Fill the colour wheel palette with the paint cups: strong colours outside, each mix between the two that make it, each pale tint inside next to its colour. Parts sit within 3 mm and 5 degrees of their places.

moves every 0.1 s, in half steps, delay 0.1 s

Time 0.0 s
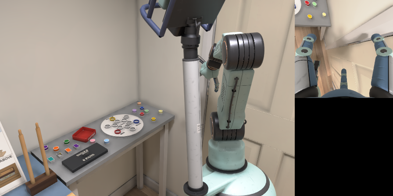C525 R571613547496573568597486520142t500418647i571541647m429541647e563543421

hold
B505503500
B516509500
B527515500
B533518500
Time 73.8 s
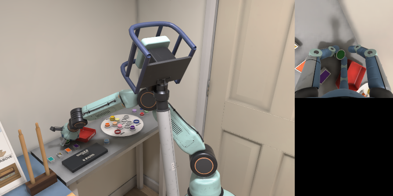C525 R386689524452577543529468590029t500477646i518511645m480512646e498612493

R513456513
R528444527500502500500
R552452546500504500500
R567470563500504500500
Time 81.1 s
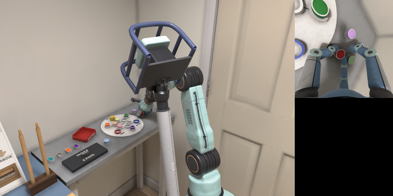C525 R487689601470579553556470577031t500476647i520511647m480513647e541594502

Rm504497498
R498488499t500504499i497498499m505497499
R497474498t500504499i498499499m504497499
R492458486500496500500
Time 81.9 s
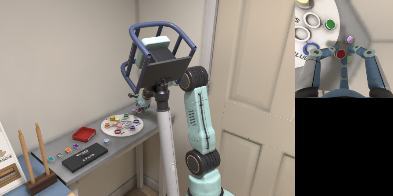C525 R481677593467579552552469580027t500477647i516510645m481512646e545591496

R444494416500484500500
R444500416500484500500m502495498
R444502416498486499500
R443502413497486501500
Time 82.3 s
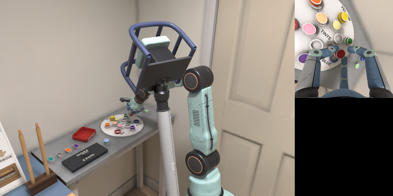C525 R469676574462579548542468585027t500477647i516510645m481512646e549589490

R444502416499486502500
R446504420499484502500
R451510427497484501500
R462514444498486499500
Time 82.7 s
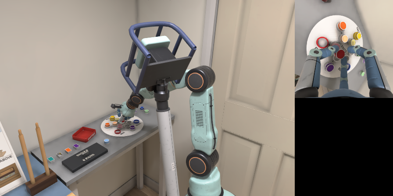C525 R457676556457579543533469589027t500477647i516510645m480512646e551589489

R475516464500490500500
R487516480499494502500
R493516489499496502500
R498512496
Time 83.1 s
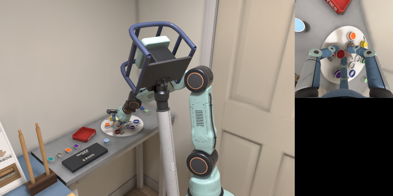C525 R452680549454579540527469591027t500477647i516510645m480512646e550589490

R500508500
R500504500
hold
hold
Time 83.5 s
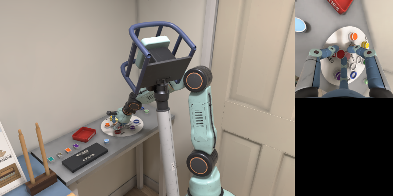C525 R452681549454579540527469591027t500477647i516510645m480512646e549589490

hold
R500506500
R503512499
R502516501
R502516501
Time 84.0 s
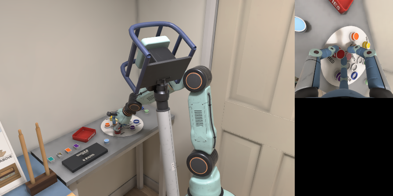C525 R452682549454579540527469591027t500477647i516510645m480512646e549589491

R500516500
R500512500
R500510500
R500506500
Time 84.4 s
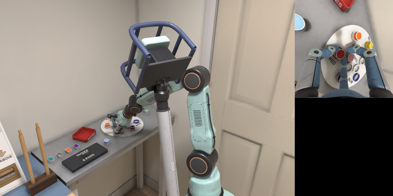C525 R452686549454579540527469591027t500477647i516510645m480512646e548590491

hold
hold
R500502500t500503499m502497499
Rt500501500m501499500
Rt500499500i501501500m499501500
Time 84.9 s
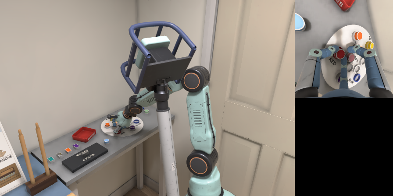C525 R452687549454579540527469591028t500477647i516510645m480512646e547590492

R500498500t500497500i503502500m497501500
R500496500t500495500i505503500m496502500
R500490500t500484500i516509501m486508500
R499476494t500485500i516509502
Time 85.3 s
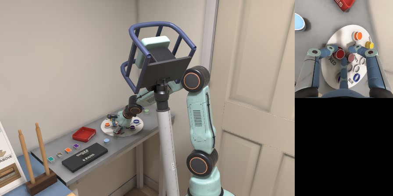C525 R452686549454579540527469591033t500474647i519511645m478513646e547590492

R494466487
R484464462500494500500
R472470435500488500500i503501500
R463484416500482500500m499500500
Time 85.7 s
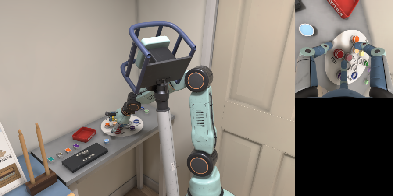C525 R451680545453579539525469592064t500459647i534520647m465520647e550589490

R460500412500478500500
R469514429500480500500
R478522449500482500500
R487524471497488501500
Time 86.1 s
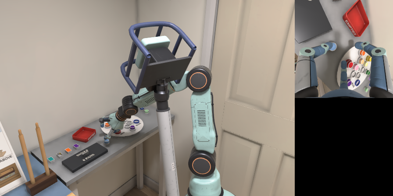C525 R442680526448579533511468594066t500459647i535520647m465520647e551589491

R496520488497494501500
R498514496
R498510499
R500506500
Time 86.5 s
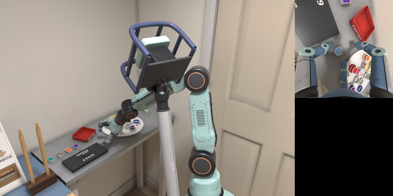C525 R441683523446579529507469595066t500459647i535520647m465520647e549590491

hold
hold
R495512504t500506500i495497500m505497500
R491522506t500512500i489494500m510494500
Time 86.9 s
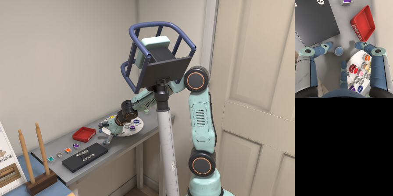C525 R441684524446579529507469595066t500459647i535520647m465520647e548590491

R491522506t500513500i489494500m510494500
R496516502t500513500i489494500m510494500
Rt500503500i496498500m505497500
R500502500t500504498i495497498m505497498
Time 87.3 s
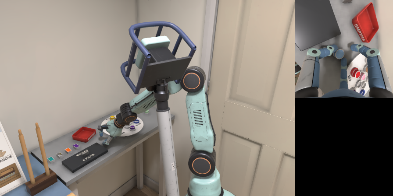C525 R440688524446579529507469595037t500474647i523513647m476514647e545590492

R500500500t500504500i496498500m504498500
Ri496498500
Rt500499500i501501500m499500500
R500498500t500501498i498499498m503497498
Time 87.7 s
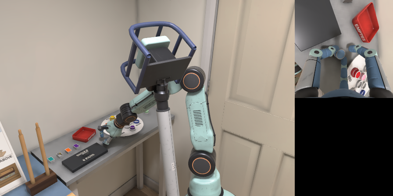C525 R440689524446579529507469595030t500477647i519511646m479513647e544590492

R500488500
R502472504t500504499i496498499m504497499
R510454518500504500500
R520444536500508500500
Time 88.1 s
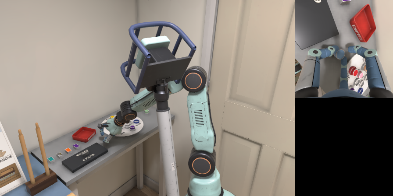C525 R440684525446579530507469595028t500477646i517510645m480512646e546590492

R533452560500512500500
R546470582500516500500
R552486591500518500500
R553494594503518499500
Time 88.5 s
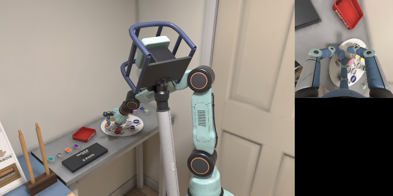C525 R448676540449579534516470594027t500477646i516509645m480512646e552589489

R553498594503518499500
R553500594500518500500
R552504591500518500500
R546508585501516498500
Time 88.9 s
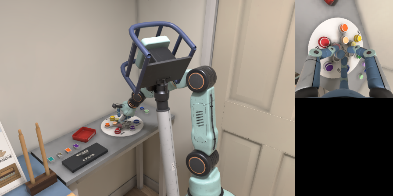C525 R460675560454579541529470591027t500477646i516509645m480512646e552589488

R540512569501514498500
R529514548501512498500
R515514528503510499500
R508516514
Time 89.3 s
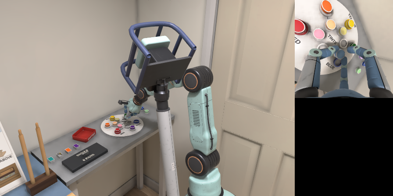C525 R467678574459579545537469588027t500477646i516509645m480512646e549589490

R504514505500502500500m503496498
R502508501
hold
hold
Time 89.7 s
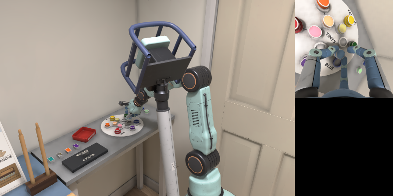C525 R468680575459579546539469587027t500477646i516509645m481512646e547590491

R500500500
hold
Rm502496499
hold
R500502500
R499508502
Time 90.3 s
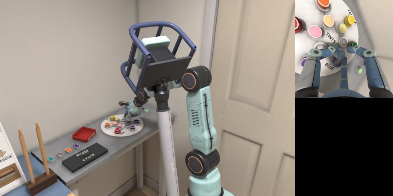C525 R468680575459579546538469587027t500477646i516509645m480512646e547590491

R499514502
R500518500
R500520500
R500518500
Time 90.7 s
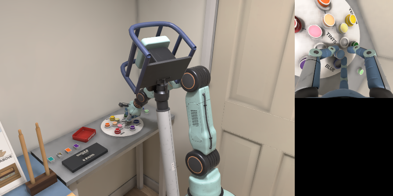C525 R468683575459579546538469587027t500477646i516509645m480512646e546590492

R500514500
R500508500
R500506500
hold
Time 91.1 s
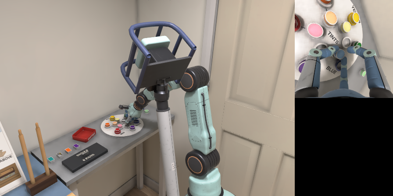C525 R468686575459579546538469587027t500477646i516509645m480512646e545590494

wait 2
R500500500t500501499m501498499
R500502500t500501500m501500500
Rt500498500i502501500m498501500
R500498500t500496500i504502500m496502500
R500496500t500489500i511506501m490505500
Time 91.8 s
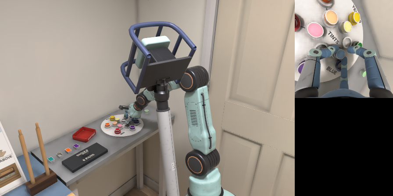C525 R468687575459579546538469587028t500476646i516509645m480513646e545591494

R500492500t500484500i517510501m486507500
R502478504i515508501
R506466513t500493500i510506501
R516464538500504500500
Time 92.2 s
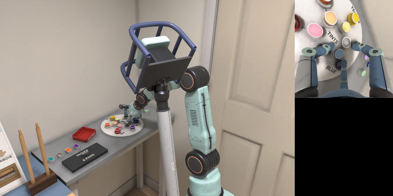C525 R468684575459579546538469587059t500461646i531518646m467519646e546590493

R527470563502508501500
R536480583502514501500
R542490596502516501500
R543498597502516501500
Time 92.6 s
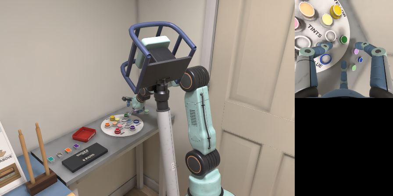C525 R473678588462578549544469584065t500459646i535520646m465520646e545591495

R542500599504518500500
R541504593504518500500
R538510587502516501500
R532516569502514501500
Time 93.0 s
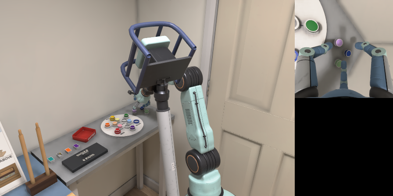C525 R482678609467577554554468578065t500459646i535521647m465520646e540595504

R521518546504512500500
R510518525504510500500
R504518512
R502514504
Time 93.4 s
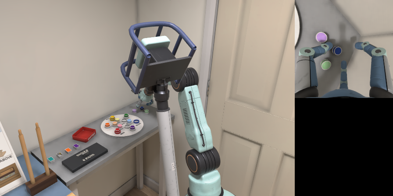C525 R487681620471577558560468573065t500459646i535521647m465520646e538598511

R500508500
hold
hold
hold
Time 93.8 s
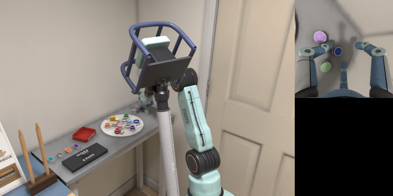C525 R487683621472576558561467572065t500459646i535521647m465520646e538599512

R498514503t500511500i490494500m510495500
R496526507
R494528506t500512500i490494500m510494500
R496518502t500512500i490494500m510494500
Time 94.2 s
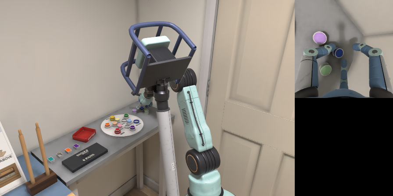C525 R487687622472576558561467572047t500469646i527516647m472516646e537600514

R499508502t500501500i498499500m501499500
Rt500503499i495497498m504497499
Rt500503500i496498500m504498500
Rm503498500
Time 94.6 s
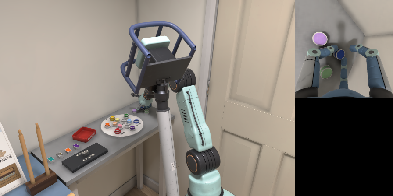C525 R486689622472576558561467572034t500475646i521512646m478513646e536601515

Rt500499500i500500501m499500500
R500498500t500501498i498499498m503497498
R501486498t500502499
R500472496t500504500i497498499m505497499
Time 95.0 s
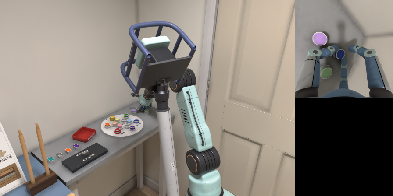C525 R486688622472576558561467572030t500476646i518511646m479512646e536601515

R498454480500496500500t500504500
R492444460500488500500i499499500m503498499
R488452432500482500500m502497499
R485470411498480499500m502496499
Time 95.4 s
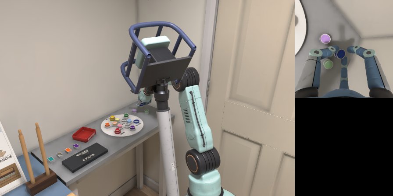C525 R485678615469576557557467575027t500477647i516509645m481513646e539597509

R480486399498478499500
R480496399499478502500
R480502399499478502500
R483508405498478499500
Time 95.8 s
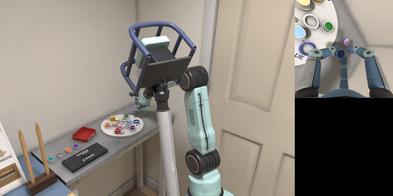C525 R481676594460576551545467583027t500477647i516509645m480512646e545591495

R485512425498480499500
R490516447497482501500
R494518468497488501500
R497516486500494500500
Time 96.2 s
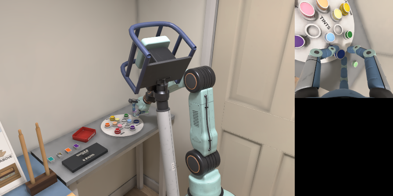C525 R479678580454576545534468588027t500477647i516509645m480512646e550589487

R498512496
R499508497
hold
hold
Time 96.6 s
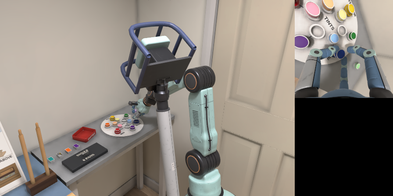C525 R478680578453576544531468589027t500477647i516509645m480512646e550589488

hold
R499508502
R499516502
R502520501
R502518501
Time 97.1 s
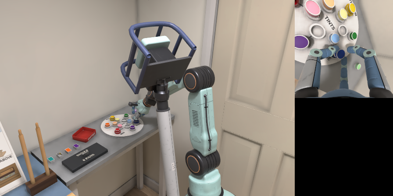C525 R478682578453576544531468589027t500477647i516509645m480512646e549589488

R500516500
R500512500
R500508500
R500506500
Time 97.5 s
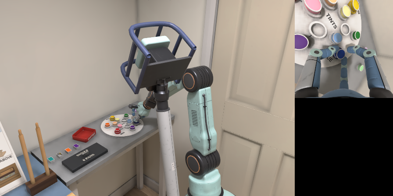C525 R478686578453576544531468589027t500477647i516509645m480512646e548589490

hold
hold
hold
R500502500t500501499m501498499
Rt500501500m501500500
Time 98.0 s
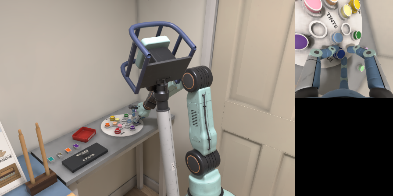C525 R478686578453576544531468589027t500477647i516509645m480512646e548589490

Rt500498500i502501500m498501500
R500498500t500496500i504502500m496502500
R500496500t500489500i511506501m490505500
R500492500t500483500i517510501m486507500
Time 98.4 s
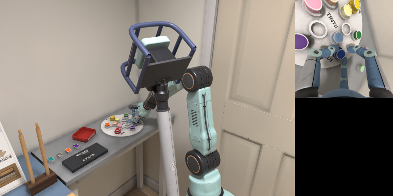C525 R478687578453576544531468589029t500476647i517510645m479513647e548589491

R502480504t500487500i515509501
R507468511
R518464532500508500500
R531468557500516500500
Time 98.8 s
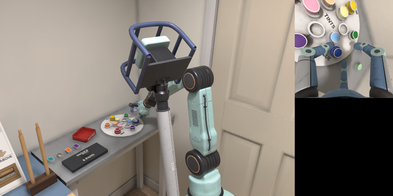C525 R479683578453576544531468589062t500460647i532519646m466520647e549589489

R540480579500522500500
R545494587500526500500
R546504585500530500500
R543508578500530500500
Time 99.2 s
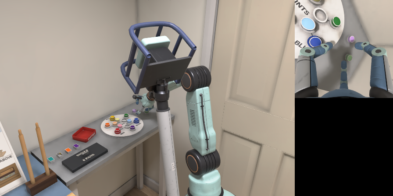C525 R487678594460577550544468584065t500459647i535520646m464521647e546590493

R533514560501526498500
R521520541501522498500
R511520521500514500500
R505518508500508500500
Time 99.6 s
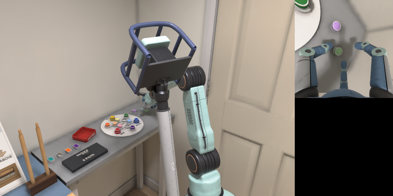C525 R495681608471577557560468574065t500459647i535520646m464521647e543593501

R503512502
R502508501
hold
hold
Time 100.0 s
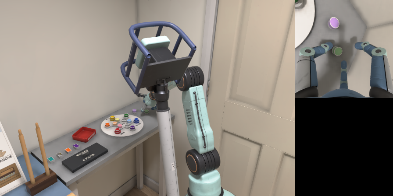C525 R495683609473577558562468572065t500459647i535520646m464521647e542594503

hold
R496512502t500512500i490494501m510494500
R493524507
R493524507t500512500i490494500m511494500
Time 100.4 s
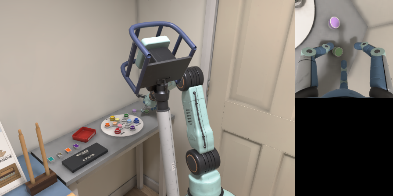C525 R495686610473577558562468572055t500465647i531518647m469518647e542594503

R498516503t500511500i490494500m511494500
R500508500t500504499i495497499m504498499
Rt500504500i496498500m504498500
Rt500502499i497499499m503498499
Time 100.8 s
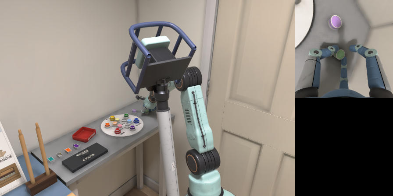C525 R494689610473577558562468572033t500476647i521512647m479513647e541595506

Rt500504499i496498498m504497498
Rt500504499m505497498
R500498500
R500486500i499499500m503496499
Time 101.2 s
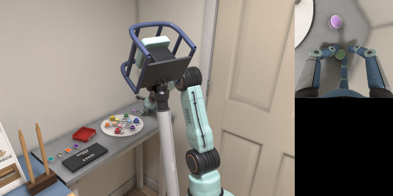C525 R494689610473577558562468572028t500478646i517510645m480513646e541595506

R497472498
R485454486500496500500
R467446473500488500500
R446454455500482500500
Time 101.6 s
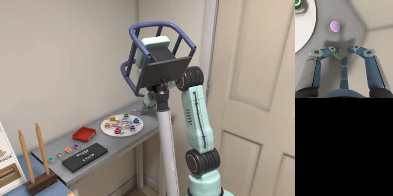C525 R492681608471577557560468573027t500478647i516510645m480513646e542594503

R430470443500480500500
R418484435500478500500
R417496432500476500500
R420504436500476500500
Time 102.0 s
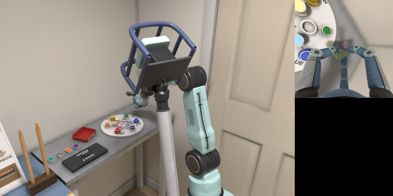C525 R479676597464577553550468580027t500478647i516510645m480513646e544592497

R425506439499478502500
R441512452499480502500
R457516464500482500500
R475516480500488500500
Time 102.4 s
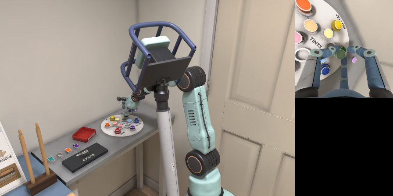C525 R462677584455577546535468588027t500478647i516509645m480513646e543592497

R487516490
R495512497499496502500
R498508499
R500504500
